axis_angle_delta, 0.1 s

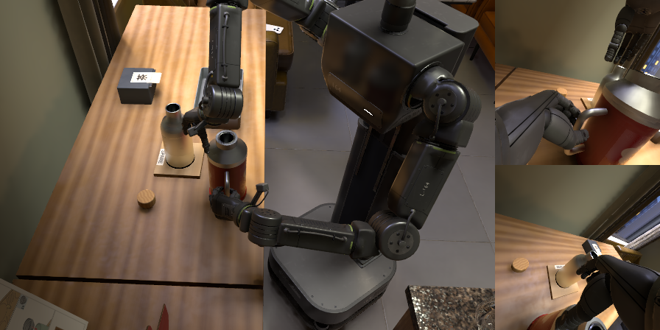R 501 -151 231, 1 0 -100, 10 -100 0, 74, tips 13 -4 105, 17 82 106, 4 82 106, -11 83 102, -23 81 89. L 479 -53 112, -50 -71 -50, -82 58 0, 12, tips 13 -27 104, 18 -52 105, 3 -51 105, -11 -52 102, -23 -54 91. Base. Camera 824 533 964, -39 -55 -74, -83 56 2

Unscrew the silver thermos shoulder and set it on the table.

right position: -5.4 2.1 1.9; rotation: 0.01 0.07 -1.00 7.2; gripper: 7.4; thumb: 0.0 0.1 0.0; index: 0.0 0.0 0.0; middle: 0.0 0.0 0.0; ring: 0.0 0.0 0.0; little: -0.1 0.1 0.0
left position: 0.0 -0.1 0.0; rotation: 0.79 -0.14 0.59 0.1; gripper: 1.2; thumb: 0.0 0.1 0.0; index: 0.0 0.0 0.0; middle: 0.0 0.0 0.0; ring: 0.0 0.0 0.0; little: -0.1 0.1 0.0
base: 0.0 0.0 0.0
